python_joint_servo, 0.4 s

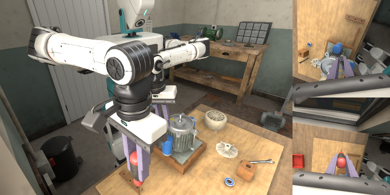R joints 120 30 -124 58 -60 90 99, 583 -299 260, 0 0 -100, -98 -18 0, 28. L joints 100 -10 -91 73 96 -101 -151, 418 -75 185, 5 20 -98, -80 -57 -16, 18. Torso joints 388. Base. Camera 808 -420 597, -73 49 -49, 57 82 -2
right.servo_j([2.089, 0.532, -2.155, 1.007, -1.039, 1.570, 1.735])
right.gripper.move(0.028)
left.servo_j([1.744, -0.173, -1.590, 1.276, 1.670, -1.769, -2.643])
left.gripper.move(0.018)
torso.move(0.388)
base.move(0.000, 0.000, 0.000)

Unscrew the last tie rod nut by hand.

right.gripper.move(0.000)
left.servo_j([1.743, -0.171, -1.588, 1.281, 1.667, -1.767, -2.558])
left.gripper.move(0.009)
